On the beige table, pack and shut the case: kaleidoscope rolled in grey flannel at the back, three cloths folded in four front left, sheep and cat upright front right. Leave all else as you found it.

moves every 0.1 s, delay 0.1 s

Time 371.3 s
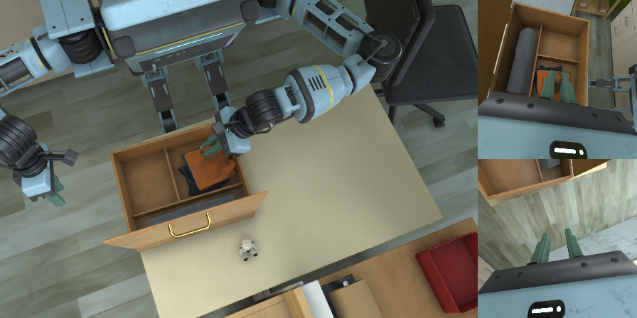C570 R403737312509597476529474408030e338716360 L479755348435574484475500597012e584718391

L459502496e469497474
L459503495e467497475
L459506495e467499477
L460506494499501500500e465500479
L461506494e466500482
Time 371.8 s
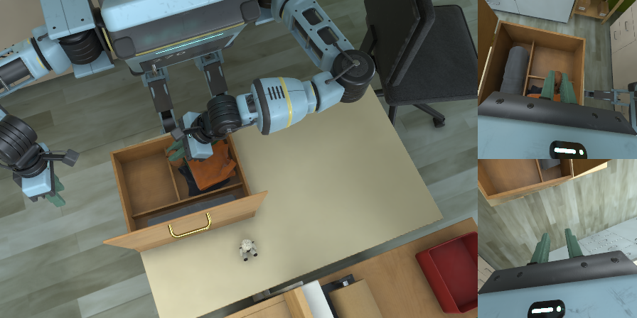C570 R403737312509597476529474408030e338716360 L457757345435574484476500597012e566717377

L464508494
L467510494
L472513494
L475518494
L478526494
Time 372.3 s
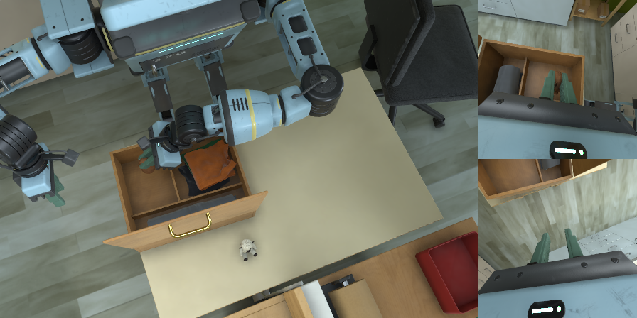C570 R403737312509597476529474408030e338716360 L439764341435574484476500597012e549721370

L481532495e479515495
L486529496
L491522497
L496512499
hold
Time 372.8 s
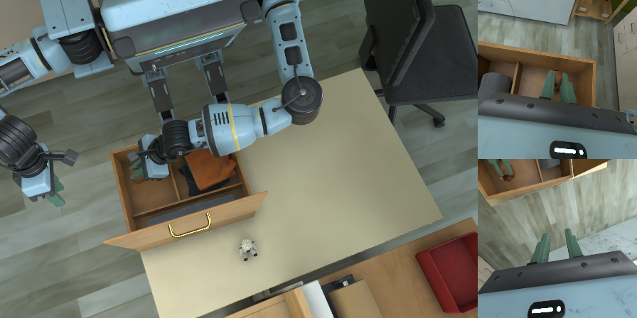C570 R403737312509597476529474408030e338716360 L432777339435574484476500597012e542728369

hold
hold
L499505501
L497511502
L497515501
L498516500
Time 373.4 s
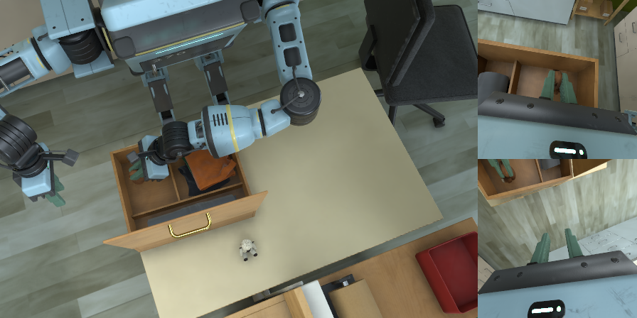C570 R403737312509597476529474408030e338716360 L432780339435574484476500597012e541730369

L499515500
L500513500
L500510500
L500507500
L500504500
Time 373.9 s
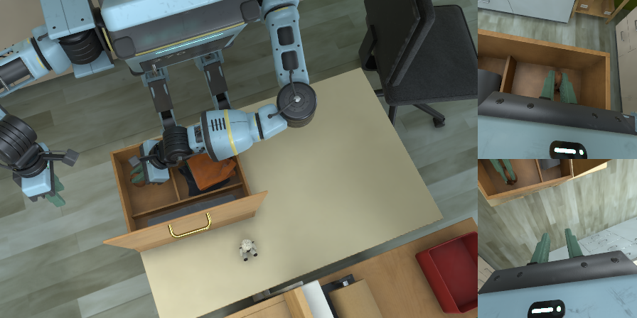C570 R403737312509597476529474408030e338716360 L431787339435574484476500597012e540735369

L500503500
hold
hold
hold
L500500500500500500512
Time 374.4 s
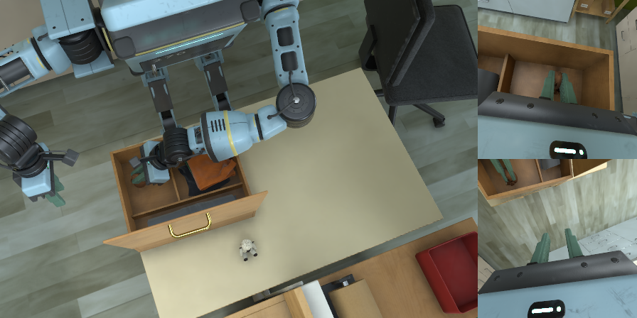C570 R403737312509597476529474408030e338716360 L431788339435574484475500597012e540735370

hold
hold
hold
L500500500500500500510
hold
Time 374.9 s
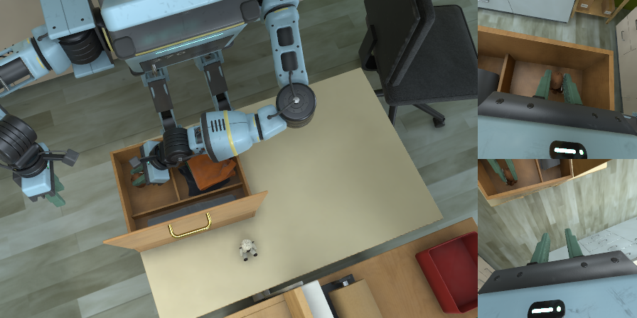C570 R403737312509597476529474408030e338716360 L431788339435574484475500597034e540735370

hold
hold
L500500500500500500512
hold
hold
hold
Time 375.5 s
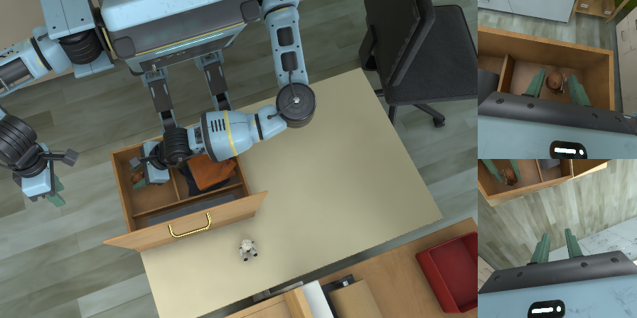C570 R403737312509597476529474408030e338716360 L431788339435574484475500597046e540735370

L502498500
L505495501e505493500
L509489502
L513483503
L517477504
L519470504
